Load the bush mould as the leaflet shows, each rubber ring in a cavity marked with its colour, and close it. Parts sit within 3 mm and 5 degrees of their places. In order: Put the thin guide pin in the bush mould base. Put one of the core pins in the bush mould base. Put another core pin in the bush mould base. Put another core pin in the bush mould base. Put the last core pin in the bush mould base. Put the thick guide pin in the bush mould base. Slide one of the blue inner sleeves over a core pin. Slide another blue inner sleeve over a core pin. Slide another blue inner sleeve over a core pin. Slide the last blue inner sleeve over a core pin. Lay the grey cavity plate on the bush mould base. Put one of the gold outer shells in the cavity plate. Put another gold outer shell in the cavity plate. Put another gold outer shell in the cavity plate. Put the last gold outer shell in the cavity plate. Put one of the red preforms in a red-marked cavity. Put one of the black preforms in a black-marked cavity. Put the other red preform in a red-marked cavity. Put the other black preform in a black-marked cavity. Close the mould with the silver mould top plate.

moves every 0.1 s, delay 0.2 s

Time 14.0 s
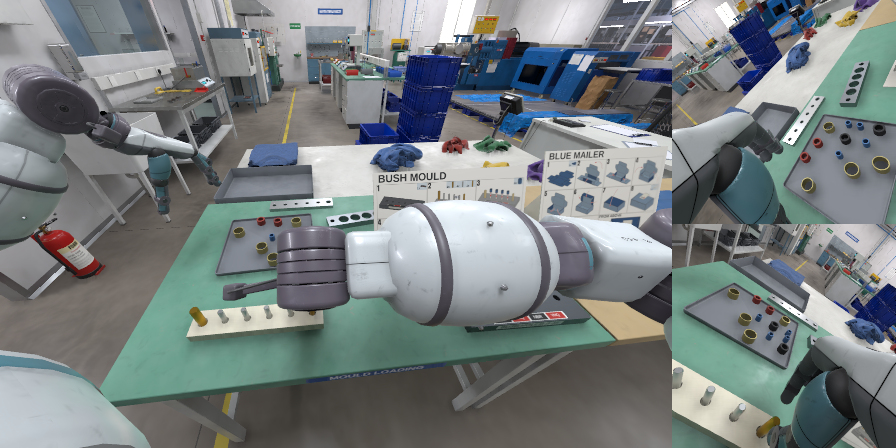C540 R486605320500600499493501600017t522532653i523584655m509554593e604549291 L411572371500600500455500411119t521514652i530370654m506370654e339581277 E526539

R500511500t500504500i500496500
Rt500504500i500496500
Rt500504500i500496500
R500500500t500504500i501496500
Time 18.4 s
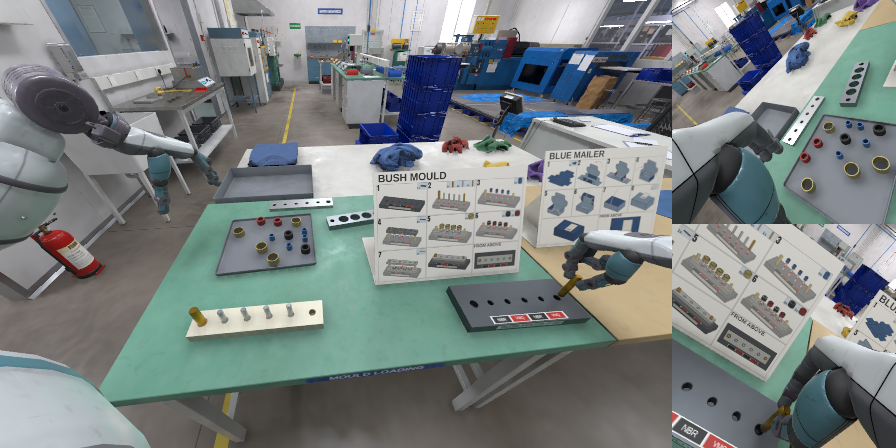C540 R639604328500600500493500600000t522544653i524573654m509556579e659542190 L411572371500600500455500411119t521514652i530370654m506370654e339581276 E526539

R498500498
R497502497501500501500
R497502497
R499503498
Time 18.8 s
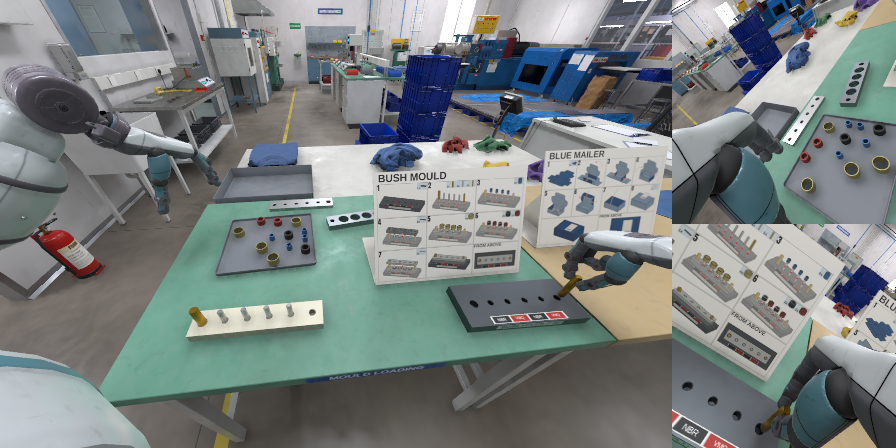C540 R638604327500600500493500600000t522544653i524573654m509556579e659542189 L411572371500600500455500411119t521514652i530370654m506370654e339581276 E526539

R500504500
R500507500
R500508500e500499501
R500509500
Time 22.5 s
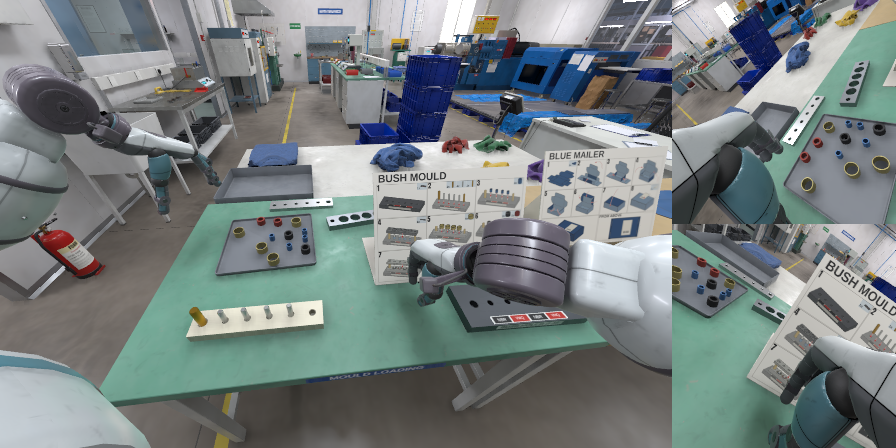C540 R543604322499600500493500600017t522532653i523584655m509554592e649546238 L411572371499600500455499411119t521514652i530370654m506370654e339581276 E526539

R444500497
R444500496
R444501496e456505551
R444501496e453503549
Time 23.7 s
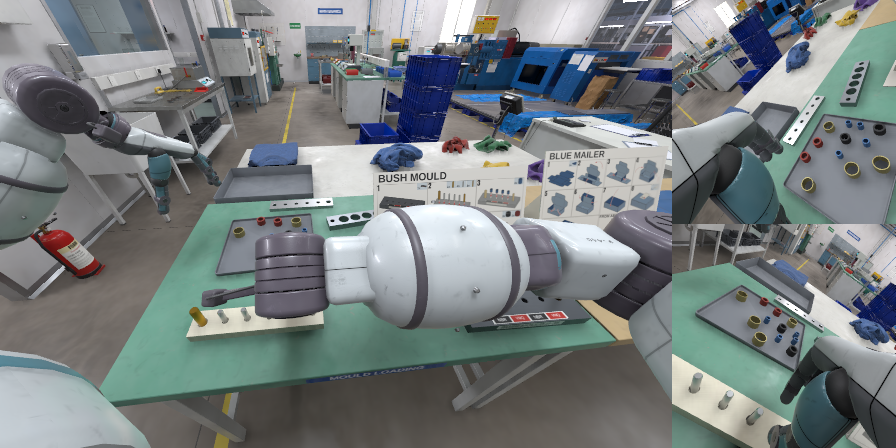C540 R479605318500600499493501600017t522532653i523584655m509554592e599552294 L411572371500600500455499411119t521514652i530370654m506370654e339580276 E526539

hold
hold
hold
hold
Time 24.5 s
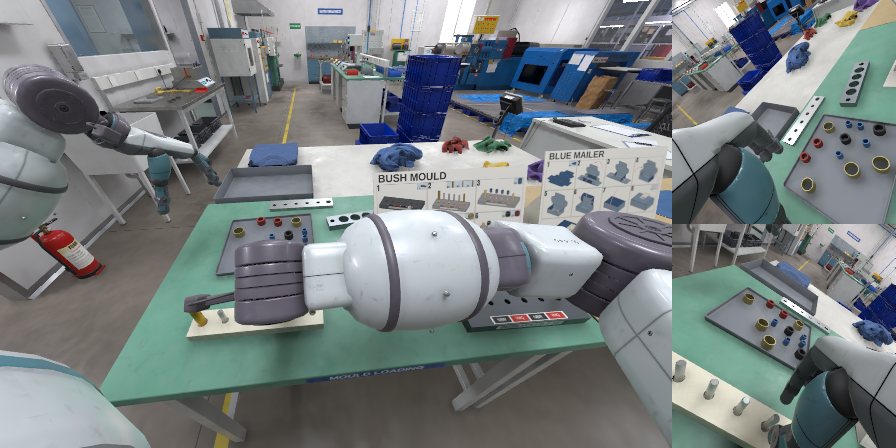C540 R474608318500600499493501600015t522533653i523583655m509554592e593555297 L411572371500600500455500411119t521514652i530370654m506370654e339581277 E526539

R500510500t500504500i501495500
Ri501495500
Rt499504500i500495500
Rt499504500i500495500
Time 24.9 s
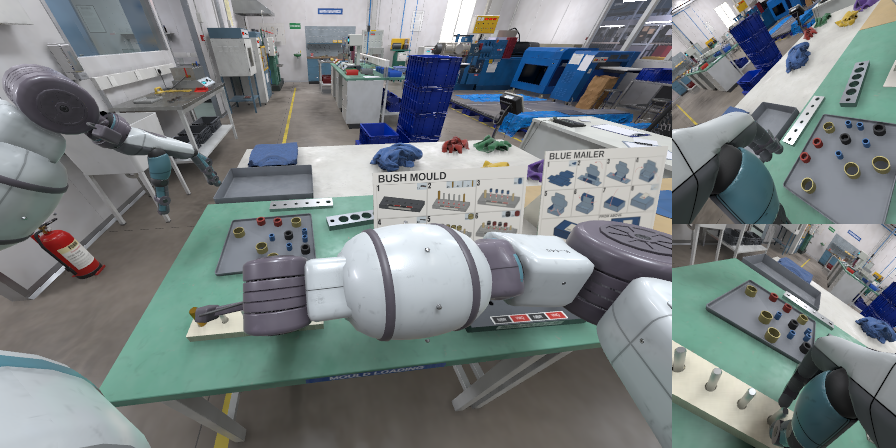C540 R475614318500600499493501600008t522538653i524577655m509554592e593558296 L411572371500600500455500411119t521514652i530370654m506370654e339581276 E526539

Ri500495500
Rt500504500i501495500
R500496500t501502499i501497499
R500491500t501507498i501494498m500500498
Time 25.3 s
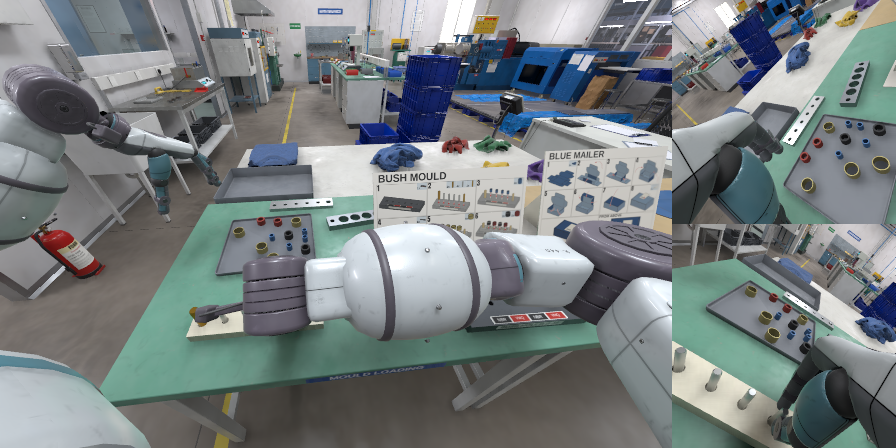C540 R474614318500600499493501600001t521542653i524572655m509554592e593558296 L411572371500600500455500411119t521514652i530370654m506370654e339581276 E526539

R500485500t501511497i501490496m500499496
R502482500t501511497i501489496
R512483501t501512497i502488496m500500496
R525486502m500500496e523487489
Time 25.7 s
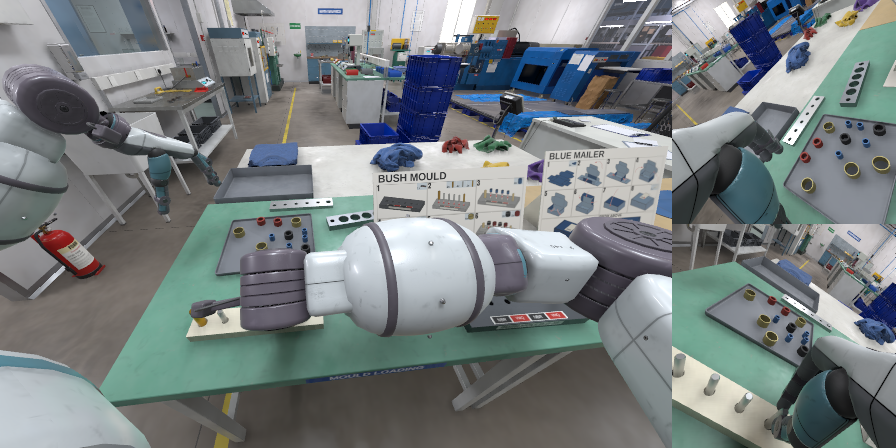C540 R474610318499600499493501600000t521543653i524571655m509554590e593557297 L411572371500600500455500411119t521514652i530370654m506370654e339581276 E526539

R539490503m500500496e537487480
R549493503m500500496e549490471
R555494504500500500500e553493464
R556495503m500500496e553494460
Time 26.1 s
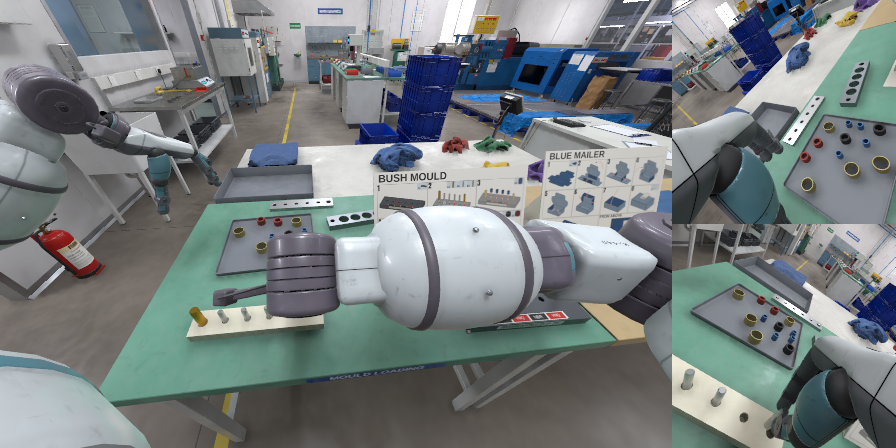C540 R486605319500600500493500600000t521544653i524571655m509554585e602552293 L411572371500600500455500411119t521514652i530370654m506370654e339581276 E526539

R556496504e550493457
R556497504e547494454
R556497504m500501498e546494451
R556498503e542494449
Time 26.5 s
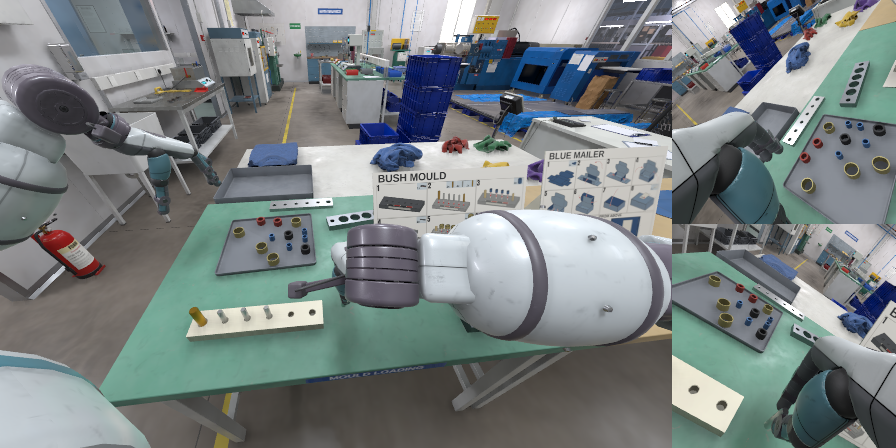C540 R508603320500600500493500600000t521544653i524571655m509554581e623549277 L411572371500600500455500411119t521514652i530370654m506370654e339581276 E526539

R557498504e539494447
R557498504e535494446
R557499504e530495447
R556499504e526494448
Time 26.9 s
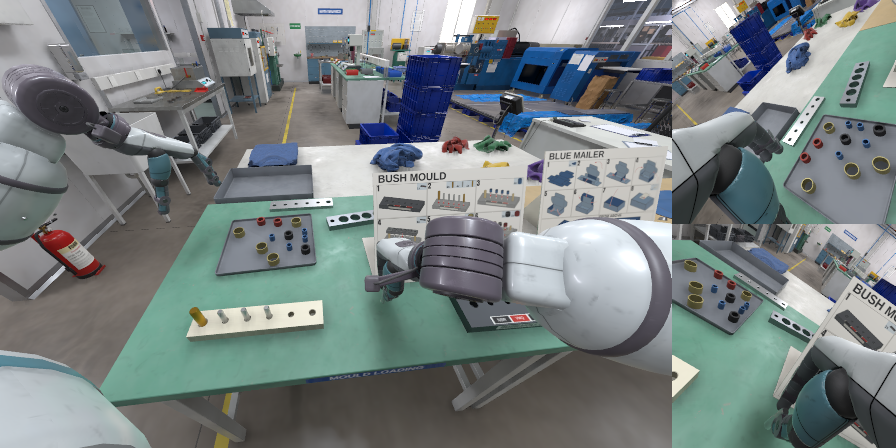C540 R531603322499600499493501600000t521544653i524571655m509555579e640547256 L411572371500600500455500411119t521514652i530370654m506370654e339581276 E526539

R556500504e524495448
R556500503e520495449
R557501503e517495451
R556499504
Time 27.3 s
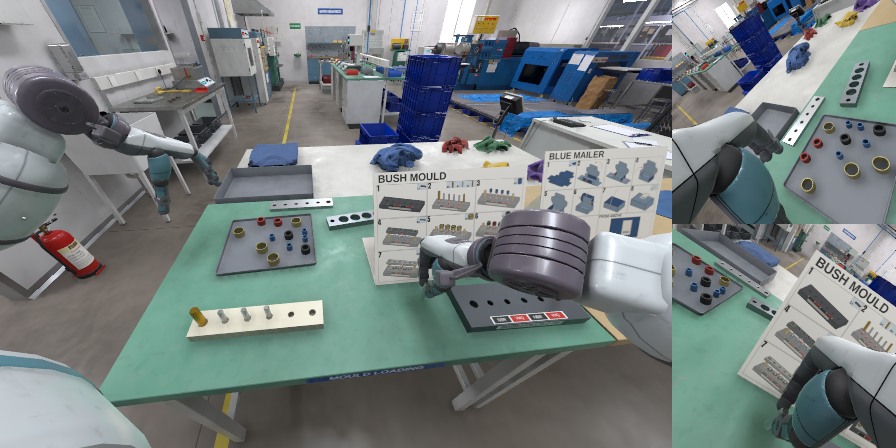C540 R553602323499600499493501600000t521544653i524571655m509555579e651545234 L411572371500600500455500411119t521514652i530370654m506370654e339581276 E526539

R556501504
R556500504
R557502504e507496462
R557502504e505495466
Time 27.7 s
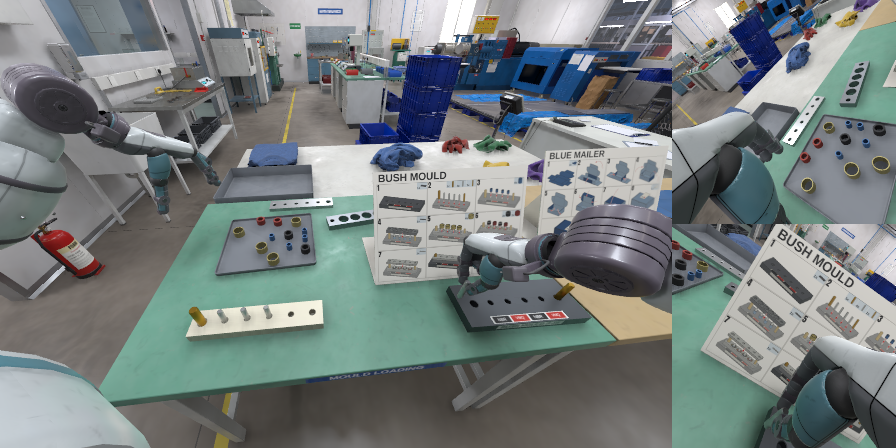C540 R576602324499600499493501600000t521544653i524571655m509555579e657543215 L411571371500600500455500411119t521514652i530370654m506370654e339581276 E526539

R556502504e504497469
R555503503e503498473
R556503503
R555504503500501499500
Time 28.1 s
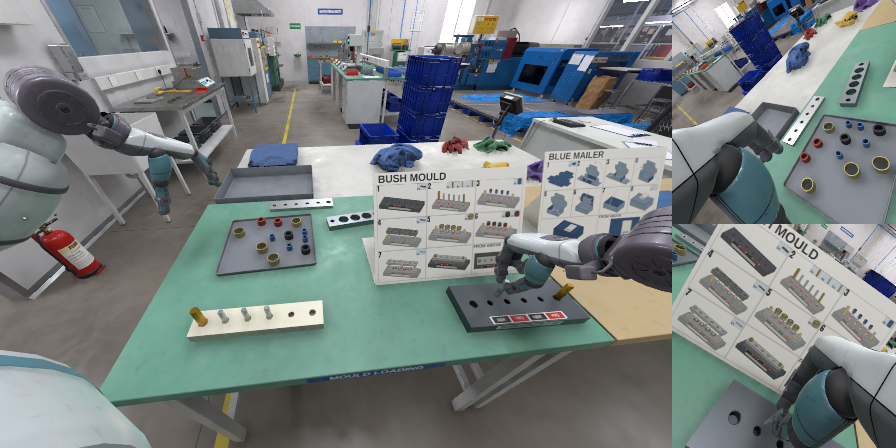C540 R599604326499600499493501600000t521544653i524571655m509555579e659543201 L411572371500600500455500411119t521514652i530370654m506370654e339581276 E526539

R550504504
R544506503
R532508502
R522508501
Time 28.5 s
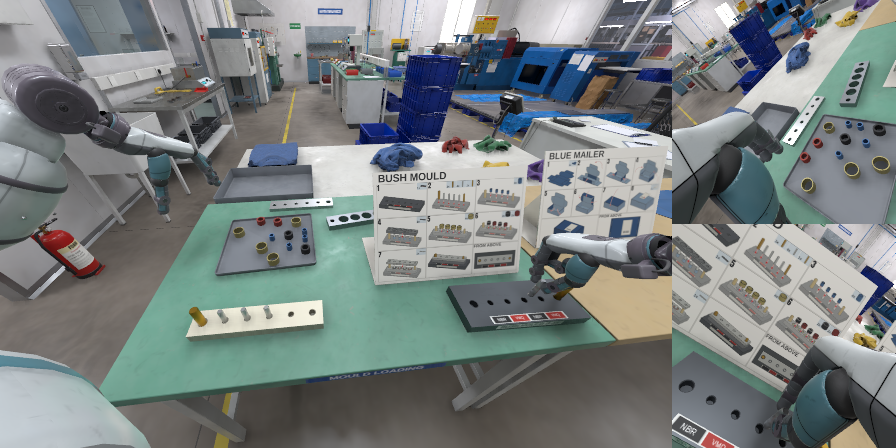C540 R620605327499600499493501600000t521544653i524571655m509555579e659542193 L411572371500600500455500411119t521514652i530370654m506370654e339581277 E526539

R510505501
hold
hold
hold
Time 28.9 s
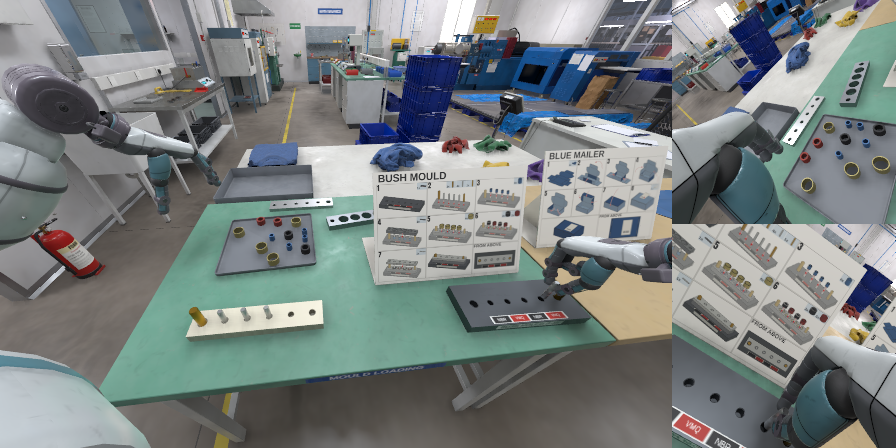C540 R627608327499600499493501600000t521544653i524571655m509555579e659543191 L411572371500600500455500411119t521514652i530370654m506370654e339581276 E526539

R500501499501500500500
R500503499
R500506499e500499499
R500508500e500499500
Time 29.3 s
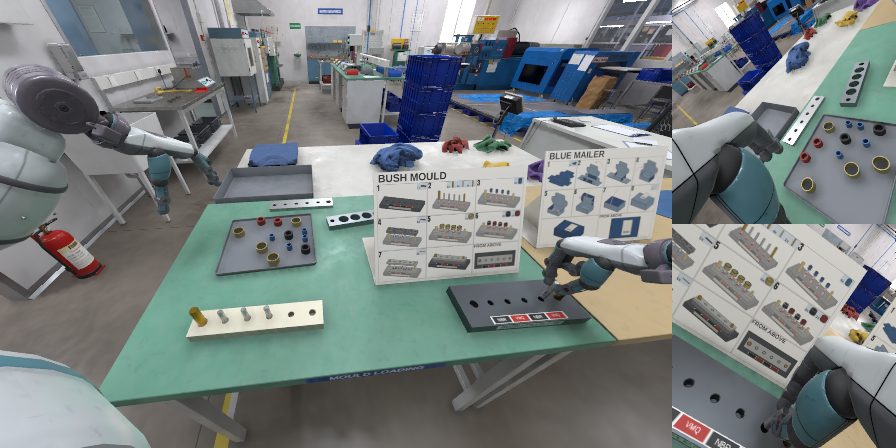C540 R628608327499600500493500600000t521544653i524571655m509555579e659544191 L411572371500600500455500411119t521514652i530370654m506370654e339581276 E526539

R500509501
R500509500
R500508500
R501506500
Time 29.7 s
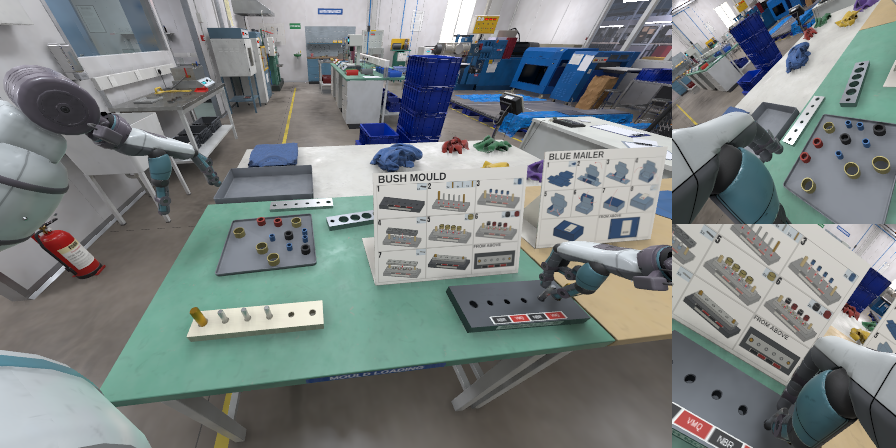C540 R628611327499600500494500600000t521544653i524571655m509555579e659544191 L411572371500600500455500411119t521514652i530370654m506370654e339581276 E526539

R500504500
hold
hold
hold
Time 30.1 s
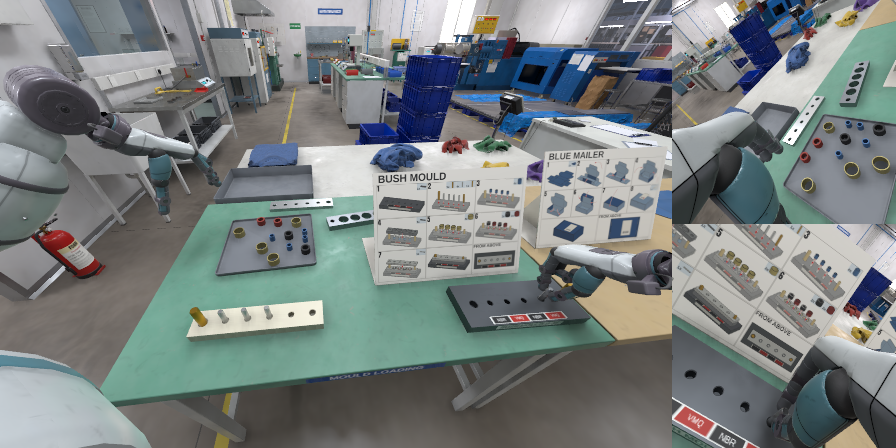C540 R628614327499600500494500600000t521544653i524571655m509555579e659545191 L411572371500600500455500411119t521514652i530370654m506370654e339581276 E526539

R500500500t501506498i501494498
R500501500t500501500i500499500
Rt500499500i500501500
R500500500
R500497500t500499500i500501500
R498494500t500499500
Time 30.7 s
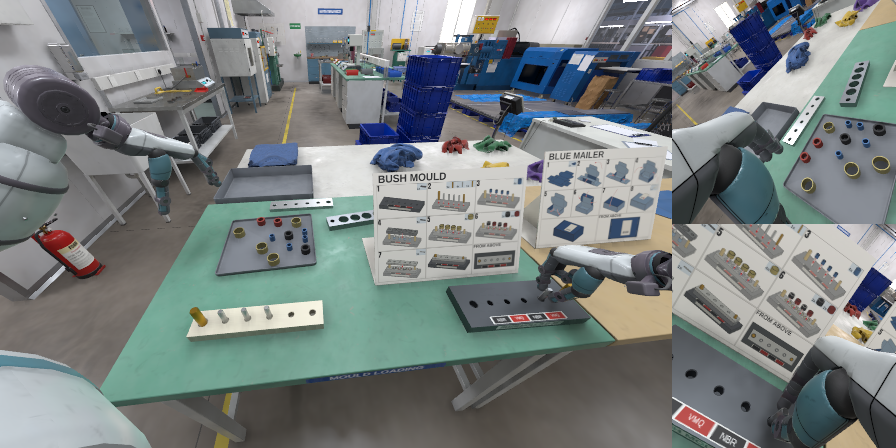C540 R628614327499600500494500600001t521542653i524572655m509555579e659545191 L411572371500600500455500411119t521514652i530370654m506370654e339581276 E526539

R488491499t500495500i499505500m500500501
R474491498t501492500i499509500m500498504
R460492497t501491500i499511500m500499509
R451494497m500499507e500497513
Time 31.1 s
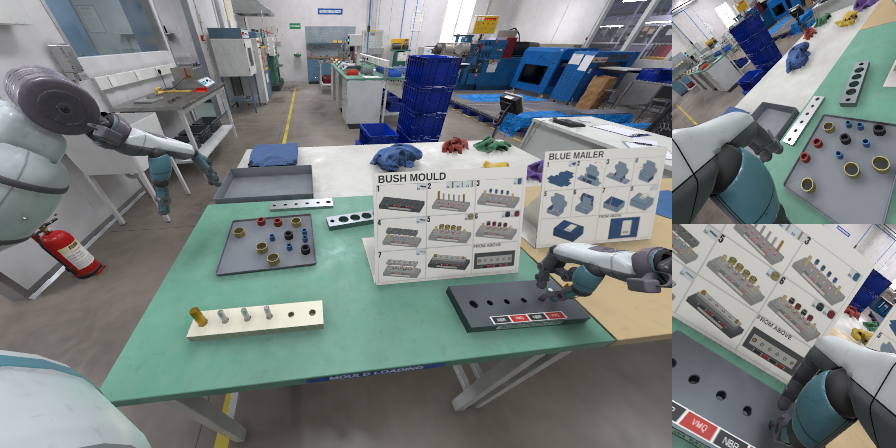C540 R625612327499600500494500600005t521539653i524575655m509555580e659545191 L411572371500600500455500411119t521514652i530370654m506370654e339581276 E526539

R446495497500499500500t500497500m500500503
R444495497m500500503
R444496496
R443496496500500501500e497503527
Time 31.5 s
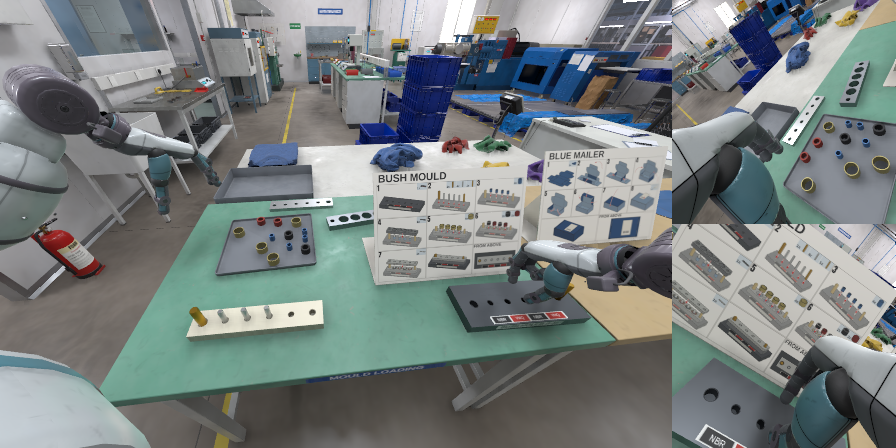C540 R608609326500600500493500600016t522532653i523584655m509554587e659544196 L411572371500600500455500411119t521514652i530370654m506370654e339581277 E526539

R443497496m499500503e496501531
R443497496e495501534
R444498496m500501503e492503539
R444497497m500501502e490504542
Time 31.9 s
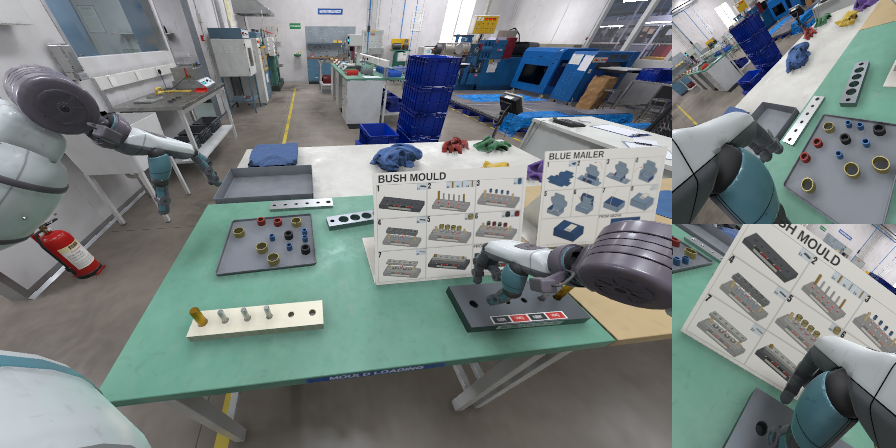C540 R582607324499600501493499600017t521532653i523585655m509553591e658545206 L411572371500600500455499411119t521514652i530370654m506370654e339581277 E526539

R443497496e488505545
R443497496e484506548
R443498496e482505550
R443498496e479504552
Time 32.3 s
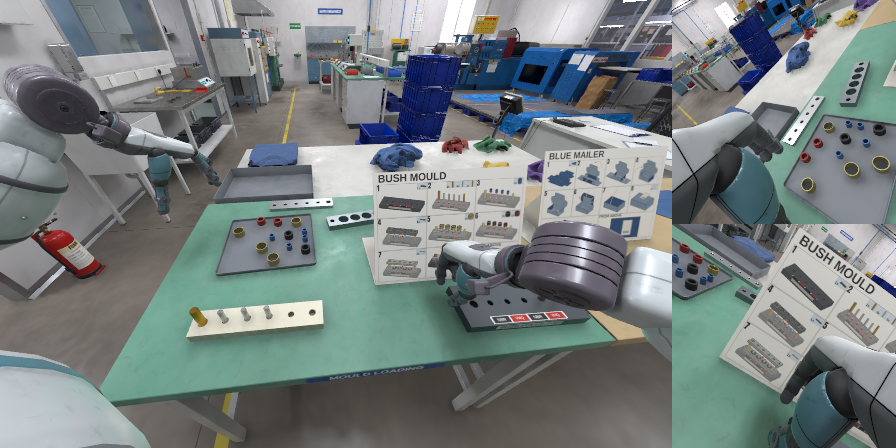C540 R560606323499600501493499600017t521532653i523585655m508554593e655546222 L411572371500600500455499411119t521514652i530370654m506370654e339580277 E526539

R444499496e474504554
R444498496e471505554
R443498496e468506554
R443499496e463506554
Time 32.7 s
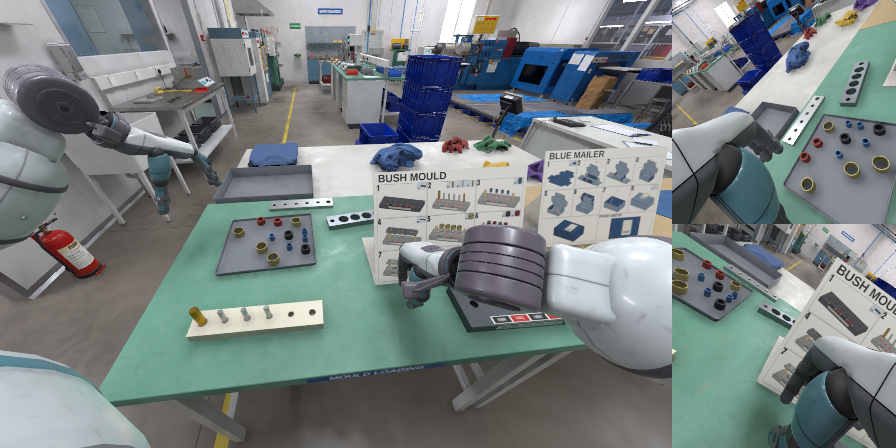C540 R537605321499600501493499600017t521532653i523585655m508554593e647549243 L411572371500600500455499411119t521514652i530370654m506370654e339581277 E526539

R443498496e458504554
R444499496e457504551
R444499496e453505549
R444499496e450504546
